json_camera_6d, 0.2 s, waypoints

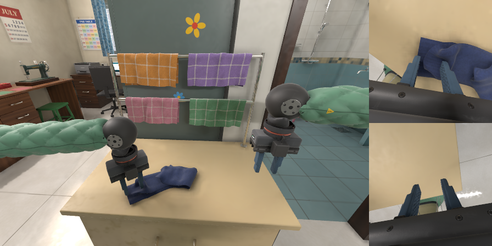R 245 136 452, 0 90 44, 99 5 -9, 39. L -167 212 494, 2 89 45, 85 -25 46, 38. Base. Head 6 26. Camera 1234, 0 -90 -44
{"right": {"position": [0.245, 0.136, 0.452], "rotation": [0.102, -0.436, 0.894, 0.995, 0.046, -0.091], "gripper": 0.039}, "left": {"position": [-0.167, 0.212, 0.494], "rotation": [-0.528, -0.374, 0.762, 0.849, -0.254, 0.464], "gripper": 0.038}, "base": [0.000, 0.000, 0.000], "head": [0.101, 0.449]}

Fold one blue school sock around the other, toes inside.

{"right": {"position": [0.245, 0.136, 0.452], "rotation": [0.101, -0.436, 0.894, 0.995, 0.044, -0.091], "gripper": 0.039}, "left": {"position": [-0.167, 0.215, 0.495], "rotation": [-0.523, -0.383, 0.761, 0.852, -0.263, 0.453], "gripper": 0.038}, "base": [0.000, 0.000, 0.000], "head": [0.101, 0.450]}
